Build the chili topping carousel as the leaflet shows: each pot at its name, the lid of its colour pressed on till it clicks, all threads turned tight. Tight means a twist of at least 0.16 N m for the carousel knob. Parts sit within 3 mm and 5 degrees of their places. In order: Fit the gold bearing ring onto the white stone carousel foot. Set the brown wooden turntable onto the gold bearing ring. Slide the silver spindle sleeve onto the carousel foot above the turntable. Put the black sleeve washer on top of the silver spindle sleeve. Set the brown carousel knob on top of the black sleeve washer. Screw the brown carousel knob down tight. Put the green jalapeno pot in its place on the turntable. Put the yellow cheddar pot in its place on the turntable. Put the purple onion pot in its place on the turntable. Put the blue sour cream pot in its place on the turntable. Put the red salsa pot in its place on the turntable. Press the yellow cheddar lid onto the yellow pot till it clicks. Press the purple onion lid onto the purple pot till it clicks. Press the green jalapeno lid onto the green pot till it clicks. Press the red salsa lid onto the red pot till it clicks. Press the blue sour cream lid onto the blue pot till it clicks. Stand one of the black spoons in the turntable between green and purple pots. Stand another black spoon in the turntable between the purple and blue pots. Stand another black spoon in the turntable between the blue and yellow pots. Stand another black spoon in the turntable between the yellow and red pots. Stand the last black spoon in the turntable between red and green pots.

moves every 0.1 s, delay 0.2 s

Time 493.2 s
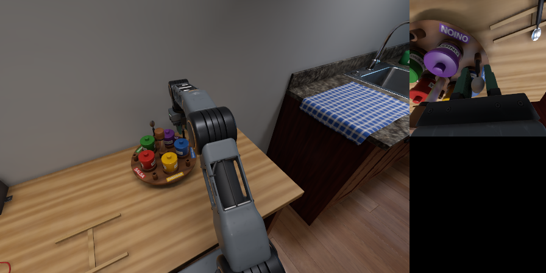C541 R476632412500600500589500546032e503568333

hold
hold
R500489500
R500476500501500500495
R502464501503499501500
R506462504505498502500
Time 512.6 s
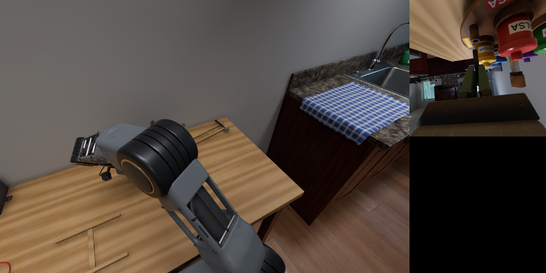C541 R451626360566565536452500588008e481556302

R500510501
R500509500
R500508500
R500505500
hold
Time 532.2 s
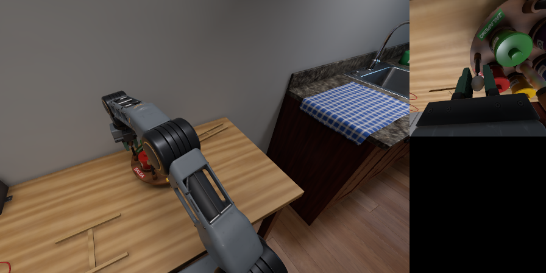C541 R427631386500600500589500546028e482569323

hold
hold
R500490501
R500480500500500500533
R502471497499500499500
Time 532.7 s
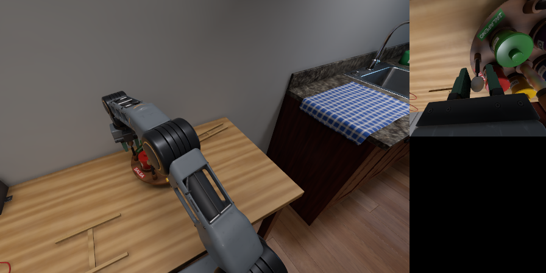C541 R427631386500600500588500547033e482569323

R504467492498500499500
R510467480495500498500
R517467467493500496500
R521467460491500495500
R522467459490500495500
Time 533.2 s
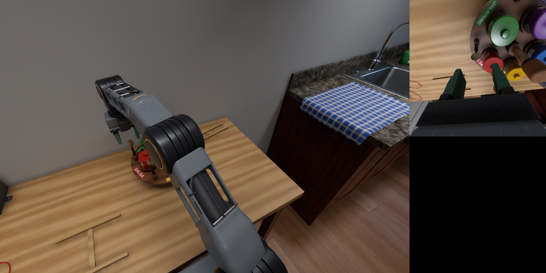C541 R430615379502600495589500546059e484565320

R521468461490500495500
R519472464492500495500
R515479472494500496500
R510486482495500498500
R505493491
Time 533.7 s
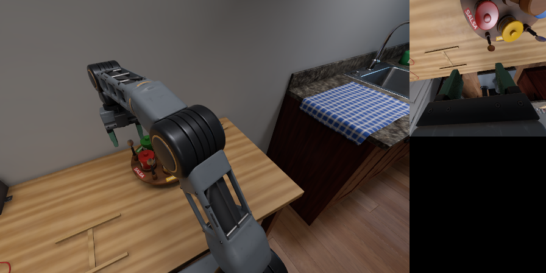C541 R441599359510598481589500546066e492552308

hold
hold
hold
hold
hold
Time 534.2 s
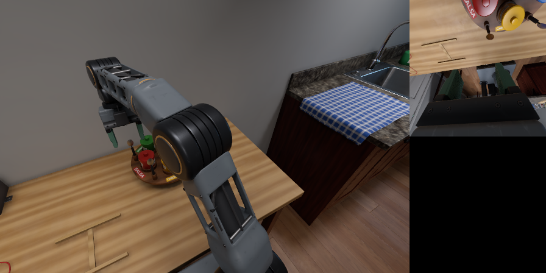C541 R443596356511597477589500546066e495550306

hold
hold
hold
hold
hold
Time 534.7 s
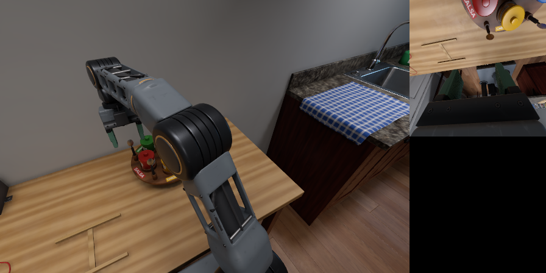C541 R443596356512597477589500546066e495550306

done
